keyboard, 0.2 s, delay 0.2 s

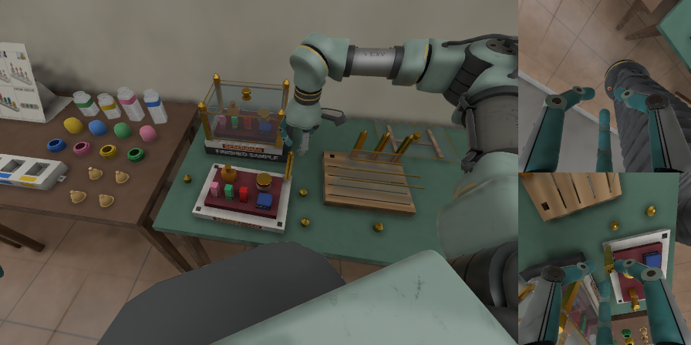R 110 449 454, 1 100 1, -82 1 -57, 31, tips 0 -24 146, 20 12 147, -21 12 147. L -418 363 66, 0 100 0, 46 0 89, 34, tips 0 25 146, 21 -13 147, -22 -13 147. Base. Camera 635, 0 79 62, 100 0 0

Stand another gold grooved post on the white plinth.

R> d54 r1 w10 q13 x1
